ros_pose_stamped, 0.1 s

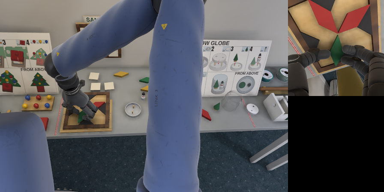R 499 179 36, 0 -5 -100, -9 -99 5, 26, tips 0 -25 158, 15 23 160, -15 24 160. Base. Camera 78 -155 859, 59 8 -80, 23 -97 7
pose: {position: {x: 0.4989, y: 0.1793, z: 0.0357}, orientation: {x: 0.999, y: -0.044, z: 0.000, w: 0.026}}
gripper: {position: 0.0258}
thumb: {thumb_x: 0.0000, thumb_y: -0.0248, thumb_z: 0.1584}
index: {index_x: 0.0152, index_y: 0.0234, index_z: 0.1603}
middle: {middle_x: -0.0152, middle_y: 0.0235, middle_z: 0.1602}
base: {forward: 0.0000, left: 0.0000, turn_left: 0.000}

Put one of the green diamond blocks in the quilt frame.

pose: {position: {x: 0.4988, y: 0.1796, z: 0.0308}, orientation: {x: 0.999, y: -0.044, z: 0.000, w: 0.026}}
gripper: {position: 0.0110}
thumb: {thumb_x: 0.0000, thumb_y: -0.0193, thumb_z: 0.1560}
index: {index_x: 0.0152, index_y: 0.0192, index_z: 0.1587}
middle: {middle_x: -0.0152, middle_y: 0.0193, middle_z: 0.1587}
